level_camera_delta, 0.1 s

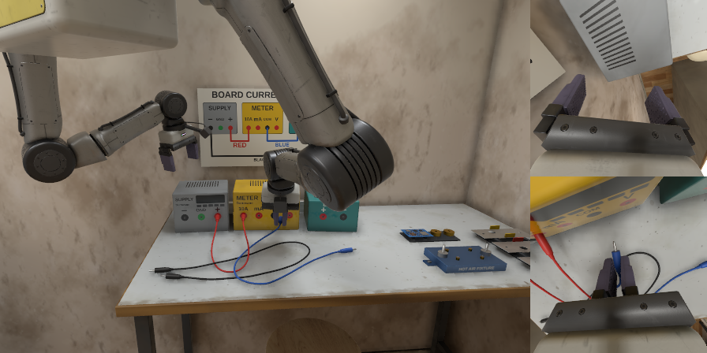R 43 327 782, 2 95 31, 100 0 -8, 11. L -256 198 926, 7 98 17, -48 18 -86, 94. Base. Camera 402, 0 26 97, 100 0 0

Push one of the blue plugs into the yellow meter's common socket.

R488509517500488500489 L500500500
